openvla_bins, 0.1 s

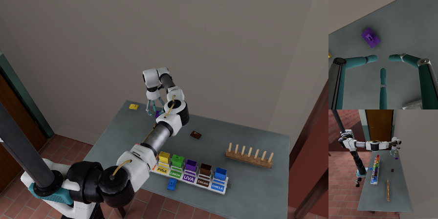R -52 19 1474, 8 68 73, 26 70 -67, 32, tips 0 -23 199, 19 11 199, -19 11 199. Base. Camera 1131, -8 -71 -70

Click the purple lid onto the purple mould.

129 124 141 131 137 137 47 128 128 128 128 128 128 128 128 128 128 128 128
